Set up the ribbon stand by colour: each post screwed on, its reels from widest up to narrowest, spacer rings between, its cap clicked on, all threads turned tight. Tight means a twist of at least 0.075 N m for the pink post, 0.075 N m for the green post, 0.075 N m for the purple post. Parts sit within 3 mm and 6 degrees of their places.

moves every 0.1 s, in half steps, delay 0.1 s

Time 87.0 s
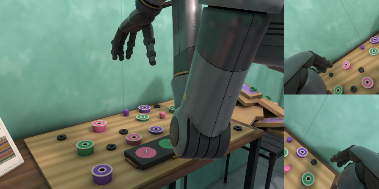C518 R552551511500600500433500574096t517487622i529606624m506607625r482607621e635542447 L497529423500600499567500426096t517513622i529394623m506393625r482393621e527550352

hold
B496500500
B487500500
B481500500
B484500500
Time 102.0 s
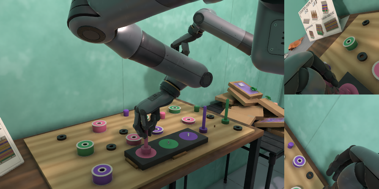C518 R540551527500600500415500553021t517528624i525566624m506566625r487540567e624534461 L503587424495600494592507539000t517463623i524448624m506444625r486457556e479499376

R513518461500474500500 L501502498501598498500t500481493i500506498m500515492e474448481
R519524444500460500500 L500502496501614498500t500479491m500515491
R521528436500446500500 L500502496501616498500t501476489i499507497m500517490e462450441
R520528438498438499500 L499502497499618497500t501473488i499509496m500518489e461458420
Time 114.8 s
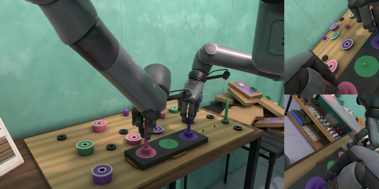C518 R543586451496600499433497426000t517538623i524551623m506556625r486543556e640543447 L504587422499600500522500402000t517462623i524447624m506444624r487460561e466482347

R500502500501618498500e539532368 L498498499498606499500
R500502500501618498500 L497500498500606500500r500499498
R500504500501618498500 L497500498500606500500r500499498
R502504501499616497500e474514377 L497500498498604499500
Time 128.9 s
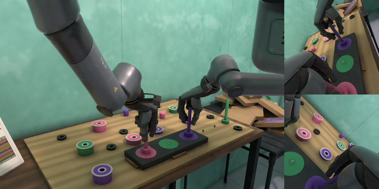C518 R542587451501600500420501560017t517530624i525563625m506563624r487540567e651543438 L504587422501600499468500405017t517470624i525437625m506436625r487459566e466477344

R502498501499388502500 L502500501502400501500e501546503
R502498501497394501500 L501502498500406500500t500495500i499506500m500505500
R501498503498402499500 L498500499499410502500
R500498504498406499500t500504500i500497500m500499501 L500500500499416502500t500495500i499506500m500505500
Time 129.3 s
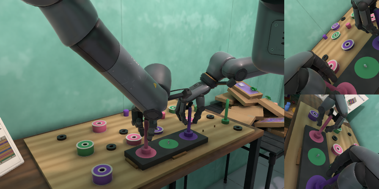C518 R543587450500600501402501481017t517530624i525563625m506563624r487540567e653521465 L504587423501600500542500409015t517470624i525438625m506437625r487459566e466484347

R501498505498404499500t500506500i499494500m500496501e431448552 L502500501499446502500t500495500i499506500m500505500e510532531
R501496503498402499500t500506500 Lt500496500i499506500m500505500
R498496499498396499500t500506500m500494500 Lm500500499
R497496501498388499500t500506499i500500499m500499499 L501500498500500500500t501489496i500506497m500506497r500500499
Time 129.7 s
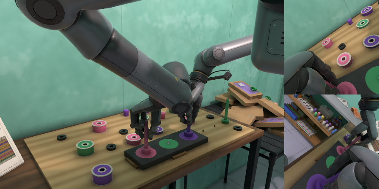C518 R543587452500600501438501421008t517535624i525560625m506561625r487540567e639508477 L504587423500600500574500433004t517464624i524445626m506442625r487459566e468491352

R498496499497410498500t500506499 Lt503477490i499511494m500511494r500500497
R499496497497456498500t500507498i500494499m500496498 Lt503477490i499512494m500513494
Rt502518493i499489497m500489496r500500498 Lt502479491i499511495m500510495r500500497
Rt503529486i499484494m500484493r500500497 Lt502479491m500511495r500500497
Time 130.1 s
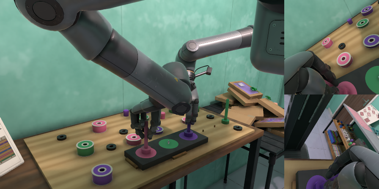C518 R543587452500600500495500400004t517538624i525558624m506559624r487540567e624510479 L504587423500600499574499433001t517462623i524447624m506443624r487459564e468491352

Lt502480492i499510496
Rt503529486r500500497 Lr500500497
R499498497t504530484i499488495m500485492r500500497
L500498500r500499497
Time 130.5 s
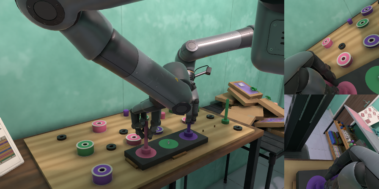C518 R543587452500600499495499400000t517539624i524554624m506557624r487540563e623510479 L504587423500600499574499433001t517462623i524447624m506443624r487459561e468491352

Rr500500497
hold
Lr500499498
Rr500501498
R499498497503508499500 L500498500500506500500
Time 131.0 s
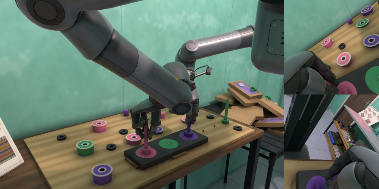C518 R543587452500600499495499400000t517539623i524554624m506557624r487540559e623510479 L504587423500600500574500433001t517462623i524447624m506443624r487458558e468491352

R499498497503548499500 L500498500500544500500
R499498497502592501500t503530485r500501498 L498498499500582500500t502479491m500511494e487450458
R499498497502608501500 L499498497500596500500t502475488i499510495m500513493
R498500496499604502500e593528463 L497498498500596500500t503472486i499512494m500515492e494452466
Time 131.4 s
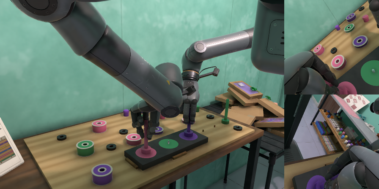C518 R543587452500600501461501408000t517539623i524554624m506557624r487542557e632509478 L504587423500600499550499414000t518462623i524448624m506443624r486458556e467486348

R497498498499602502500e588556444 L497498498501592498500t503471486
R496498500500600500500 L497498498500590500500t503472486
R496498500500598500500e556576419 L497498501500590500500i499511495
R495498501502602501500 L497498501500594500500
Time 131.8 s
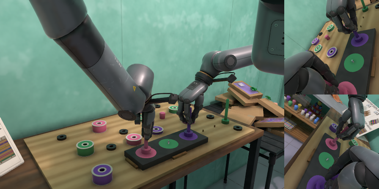C518 R543587451501600500408501461000t517539623i524554624m506558624r486542556e650517468 L504587422500600500483500401000t518461623i524449623m506443624r486458556e466479343

R494498503502608501500 L497498501500596500500
R495498504502612501500 L496500502500600500500
R496498507502616501500 L496500502497604501500
R495498509502618501500 L496500502497606501500
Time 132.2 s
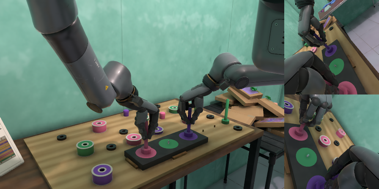C518 R542587450500600499408500538000t517539623i524554624m506558624r486542556e655539443 L503587421500600501422500437000t518461623i524449623m506443624r486458556e466479348

R497498510500620500500e411562393 L497500501499598502500t501480492i499508497m500511494
R498498511501620498500e395544410 L499500502499562502500t500494498i500502499m500504498
R498500511501618498500e385530420 L501500503497526501500t500501500i500499500m500499500
R499500509501618498500e380514428 Lt500501500
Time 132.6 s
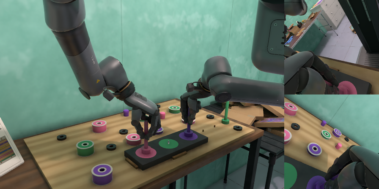C518 R541587450499600499471501596000t517539623i524553623m506557624r486542556e637553418 L503587421500600501400500498000t518462623i524448624m506443624r486458556e469481362

R500500507501608498500t502522491i499493497m500490495e390502455 Lt500502500i500499500m500498500
R501498505501568498500t500507498i500498499m500497499e433496489 Lt500502500i500498500m500498500
R501498505501526498500t500499500i500501500m500501500 Lt500506500i501492500m500494500r500501502
R502500504500508500500t500499500i500501500m500501500 L502498501i501489500m500494500r500501505
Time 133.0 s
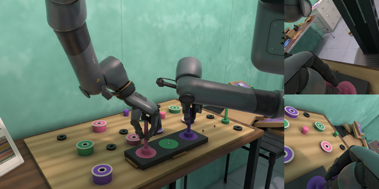C518 R540587451500600500542500591001t517538624i524553624m506557624r486542556e617554408 L503587421500600500400500501004t518464623i524446624m506440625r486458556e470481363

Rt501499499i500502500m500503500 Li501488501r500502507
R502500501t501500499i500503500m500503500 Li500495501m500500499r500502506
Rt500495499i501508500m500506500r500499502 Lt499501501i500500501m500502500r500501505
Ri501507501m500504500r500499505
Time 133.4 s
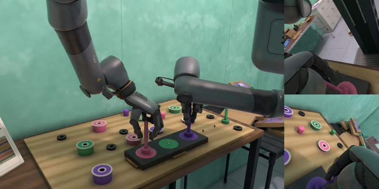C518 R541587452499600500546500589007t517534624i524555623m506559624r486542556e616554408 L503587421500600500400500501018t518469623i525434624m506435624r487460563e470481363

Rt500496500i501506501r500498506
Rt500499500r500498506 Lr500500501
Rr500499505 L500502500
Rr500500504 L500502500
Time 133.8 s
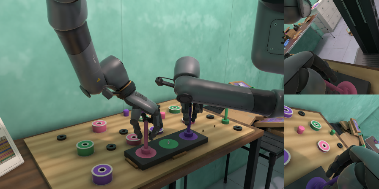C518 R541587452500600500546500589017t517529623i525563624m506563624r487540562e616554408 L503587421500600500400500501017t517470624i525436625m506437625r487460566e470481363

hold
hold
R500500500500450500500i500501500e553504533 L503498499500456500500
R501500498500400500500 L503498499500410500500
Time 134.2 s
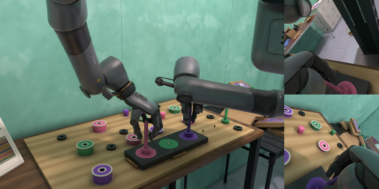C518 R541587452500600500545500589017t517530623i525563624m506563624r487540566e616554408 L503588421500600500400500501017t517470624i525436625m506437625r487460566e470481363

R505498496500384500500e621488574 L505498499501394498500
R505498496500382500500 L505498499503394499500
R504498498500380500500 L503500502500392500500
R501500498498380499500e595440603 L501500503501392498500
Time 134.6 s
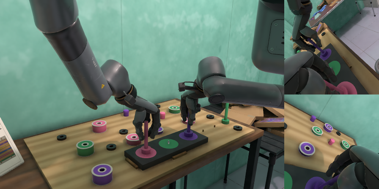C518 R541587451500600500467500595017t517530623i525564624m506563624r487540566e639552424 L504587421500600500425500434017t517470624i525436625m506437625r487460566e466479348

R503500499498380499500 L501500503503392499500
R503498499499382502500e552404627 L502500501502394501500
R503496499499386502500 L503500499500396500500
R502498501497390501500 L502500501500400500500t500497500i500503500m500502500e503534527
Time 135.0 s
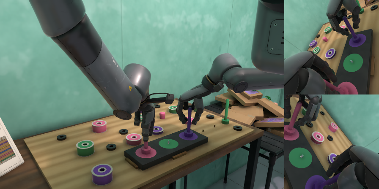C518 R542588451501600501406501534017t517530623i525564624m506563624r487540566e654536448 L504587422500600500495500400017t517470624i525436625m506437625r487460566e466479343

R501498503497396501500 L502502501500406500500t500493500i499506500m500505500
R501498505497402501500e447404587 L501500503499412502500m500505500e510548543
R502498504498406499500t500503500i500496500m500496500 L500500500499428502500t500494500i499506500m500505500
R501498503498404499500t500504500 L501500498501460503500t500498500i499506500m500505500
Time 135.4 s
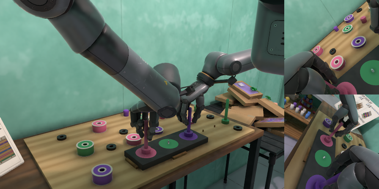C518 R543588451500600501410501457017t517530623i525564624m506563624r487540566e648513471 L504587423501600500562499421008t517466624i525441625m506441625r487460566e467488350

R500496500498400499500i500496500m500495500 Lt500499499i499506500m500501500
R498496499498394499500t500503500i500496500m500495500 Lt502487495i500505497m500505497r500500499
R498498499498392499500t500503500i500495500m500501500 Lt503476491i499509495m500510494r500500497
R500496500497426498500i500495500m500501500 Lt503474490i499509495m500511494
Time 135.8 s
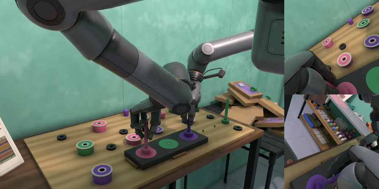C518 R543587452499600501463501407009t517534623i525559625m506558625r487540566e632508478 L504587423500600500575500434003t516464624i524446625m506442625r487460566e468492352

R501496498499472497500t500503501i500501500m500502500 Lt503477491r500500497
Rt500502499i500498499m500497499 L500498500500500500500t503475489i499510496m500512494r500500497
R500500500500500500500t501510496i500494497m500493497r500501498 Lt503472487i499512495m500514493r500500497
Rt501513495i499492498m500492497r500500497 Lt502478491i499509496m500511494r500500497
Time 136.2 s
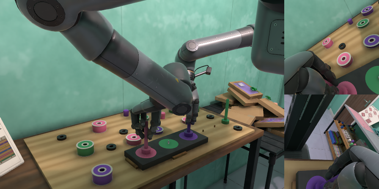C518 R543587452500600500495500400006t517536624i524557625m506559625r487540566e623509479 L504588423500600500575500433000t517461623i524446624m506443624r487460562e468492352

Rt502514495i499493498 Lr500500497
R500498500500506500500t502517493i499492497m500491496r500500497 L500498500500506500500i499508496
R500500500500544500500t502519492i499492496m500490495r500500497 L500498500500540500500i499508497r500499498e493470484
R501500498502590501500i499491496 L500498500500580500500
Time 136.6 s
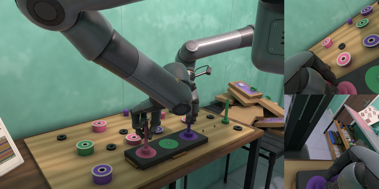C518 R543587452500600500494500400002t517537623i524554624m506557624r487540563e623509479 L504588423500600500573500432000t517461623i524447624m506442624r487460559e468492352

R501500498502606501500t502520492i499490496m500489495r500500497 L498498499500596500500t503475489i499509496m500513493r500499499e490450457
R499500497499604502500t503523490i499489495m500487494e592530465 L498498499500596500500t504472487i499510495m500514492r500499499
R498500499499600502500t503526488i499487495m500486493r500501497e590558444 L498500499500592500500t504470485i499512494m500516491r500499499
R497500501499600502500t504528487m500486493 L498498499500590500500i499511495m500516492r500498499
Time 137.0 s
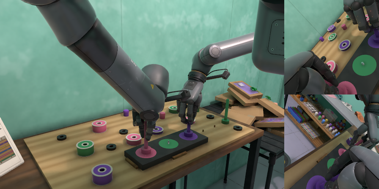C518 R543587451501600500430501429001t517538622i524553623m506557624r487540559e641511475 L504588422500600500518500402000t517461623i524448623m506443624r487459557e466482345

R497500501502600501500m500485492r500501498e559574421 L497498501500590500500
R496500502502602501500i499487494r500501499 L497500501498592499500
R496500502502606501500 L497500501498596499500
R497500505502612501500 L497500501500600500500
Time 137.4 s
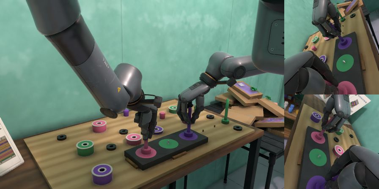C518 R542587450500600500400500496000t517538622i524553624m506557624r487542557e655527458 L504588421500600500452500412000t517461623i524448623m506442624r486457556e466478344

R496500507500616500500 L499500502500604500500
R498500508500618500500 L499500502499606502500
R498500508503618499500 L499500502497600501500t503477490i499508496m500513493
R499500509503618499500e398546404 L501500503497566501500t501492497i500503499m500505498
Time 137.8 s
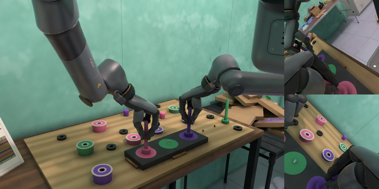C518 R541587450499600499432501573000t517538623i524553624m506556624r487542557e649547429 L503588421500600501404500470000t517461623i524448623m506442624r486457556e467481355

R500502507501616498500e388528422 L502500501497528501500t500501500i500499500m500499500
R500502507501616498500 L502500501499508502500t500501500i500499500
R501502505501610498500t502522491i499491496m500490495r500501500e386502453 L502500501t500501500i500498500m500498500
R501500505501572498500t501508498i500497499m500496499r500501500e427498490 Lt500501500i500498500m500498500
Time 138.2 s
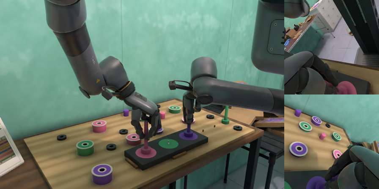C518 R541587451499600500513500599000t517537623i524552623m506556624r487542557e625554410 L503587421500600500400500501003t516463623i524446624m506441625r486457556e470482362

R501500503499528497500t500499500i500501500m500501500r500499500 Lt500506500i501493501m500494500r500501502
R503500502498506499500t501499500i500502500r500499500e494500510 Lt500507500i501491501m500494500r500501505
R502502501t501499499i500502500m500502499 Lt500505500i501491501m500496500r500501505
Rt500499499i500503500m500502499 Li500496500m500501500r500501505
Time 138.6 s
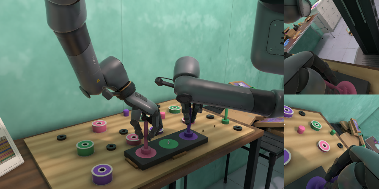C518 R541587452500600500545500589004t517534623i524553623m506557624r487542557e616554409 L503588421499600500400499501013t516468623i525440624m506435625r487458558e470482362

Rt500497499i501507500m500505500r500500501 Lr500501505
Rt500496500i501509501m500505501r500499505 Li500501500r500501504
R500500500500492500500t500496501 L502500501500494500500r500501503
R500500500500450500500t500499501r500499506 L503500499500456500500
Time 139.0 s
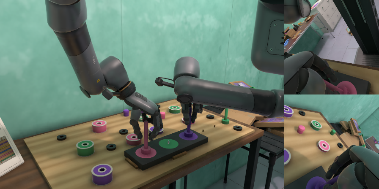C518 R541587452500600500545500589013t517531623i525560624m506561624r487541558e616554409 L503588421499600500400499501017t516470623i525436624m506436625r487459565e470482362

R501500498500406500500r500499505 L503500499501414498500
R502498497500386500500r500500504e618488572 L505498499501396498500r500500501
R503498495500382500500 L505498499501394498500
R504498498500382500500r500500501e609454595 L503498502501392498500
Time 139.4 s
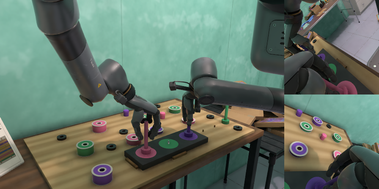C518 R541587452500600500489500599017t517530624i525563624m506563624r487540565e633554419 L503588422500600500413499451017t516470623i525437625m506436625r487460566e467480351

R503498499497380501500r500500501 L502500504500392500500
R501498498497380501500 L501500503500392500500
R501498498499382502500e549406623 L502500501502392501500
R502498501499386502500 L502500501502396501500
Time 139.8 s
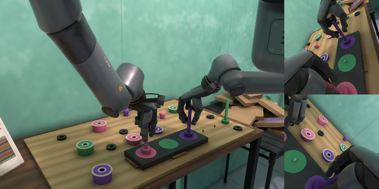C518 R542588451501600500415501553016t517530624i525563624m506563624r487540567e652541440 L504588422500600499476499403017t516470623i525437625m506436625r487460567e466478345

R502498501498390499500 L500500500500402500500t500499500i500501500m500502500
R501498503498396499500 L500500500500406500500t500495500i500505500m500505500e506542534
R500498504497402501500e448404590 L500500500500410500500m500505500
R501498505498406499500t500504500i500497500m500496500 L503500499501428503500t500496500i500505500m500505500
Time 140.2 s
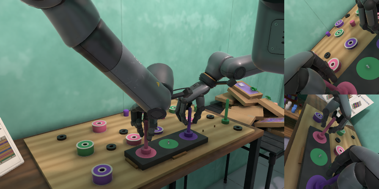C518 R543588451501600501403501474016t517530624i525563624m506563624r487540567e651518467 L504587423501600500548499412014t516469623i525438625m506438625r487460567e467485348

R501498503498404499500t500505500i500496500 L503500499501462503500t500496500i500505500m500505500
R500496500498400499500i500496500m500495500 L503500499t500496500i500505500m500503500
R498496499497392498500t500505500i500501500m500495500 Lt501500500i500505500m500500499
R498496499497390498500t500504500m500501500 Lt501495499i500502499m500504498
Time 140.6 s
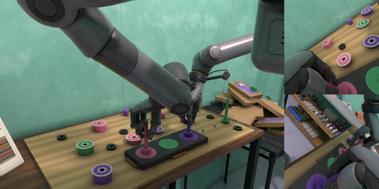C518 R543588452500600501445501417009t517534624i525560625m506559625r487540567e636508478 L504587423500600500574500433004t516465624i524444625m506442626r487460567e468490353

R501496498498428499500t500504500 Lt502484494i499507496m500510495r500500498
R501498498500474500500t500503499i500498500m500497499 Lt502477490i499510495m500513494r500500497
R501498498t501515495i499492498m500490497r500500498 Lt502478491
Rt502518493i499491497m500489496r500500497 Lr500500497
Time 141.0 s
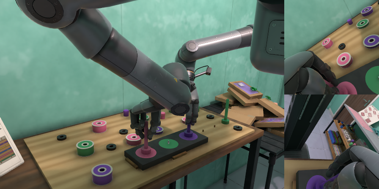C518 R543587452500600500495500400007t517537624i525562625m506559625r487540567e623509479 L504588423500600500574500433001t517462623i524446624m506443624r487460565e468491353

R500498500500506500500t502516494i500494498m500492496 L500498500500504500500r500500497
R501500498500544500500t502518492m500490495r500500497 L500498500498538499500r500500497
R502500497500588500500t502520491i500495498m500489494r500500497 L501500498500580500500r500500497e489454463
R502498497500606500500t502521490i500494497m500488494 L499498497500596500500t503477490i499509496m500513494r500500497
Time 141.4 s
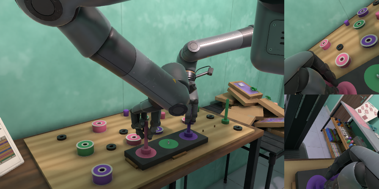C518 R543588452500600500481500402001t518539623i524556623m506557624r487540564e627509479 L504588423500600499566499425000t517462623i524447623m506443624r487460562e468489351

R500500496500604500500t502524489i499492497m500486493r500500497e594526464 L499498497500596500500t503474488i499510496m500515493e494454466
R499498497499602502500t503526487i499491496m500485492e590554444 L498500499500592500500t503471486i499512495m500516492r500499498
R498498499501600503500t503528487m500484492r500500497 L498500499500590500500r500499498
R496498500501600503500i499491496r500501497e559576421 L498500499500590500500
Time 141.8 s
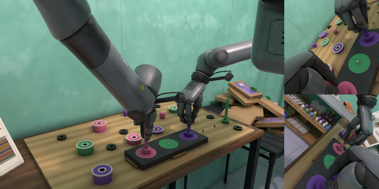C518 R543588451501600500417501443000t518540623i524556623m506557624r487541560e646514472 L504588422500600500501500400000t517462623i524448623m506444625r487459558e466479345

R496498500502602501500 L498500499498592499500m500516491r500499499
R495498501502606501500 L498500499498596499500
R495498504500612500500i499491497r500501499 L497500501500600500500
R494498506500616500500 L497500501500604500500
